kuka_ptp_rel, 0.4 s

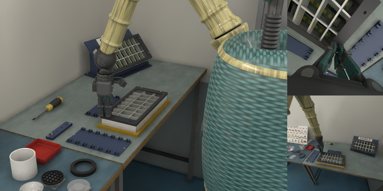R joints 145 11 -7 124 -11 -19 -9, 603 -325 70, 3 1 -100, -14 99 1, 7. Torso joints 594. Base. Camera 185 1009 790, 17 -89 -42, -98 -20 2

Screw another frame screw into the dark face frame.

PTP_REL {A1 -1.15, A2 -7.40, A3 -5.39, A4 0.31, A5 23.58, A6 -0.37, A7 28.97}
GRIP(0.0)
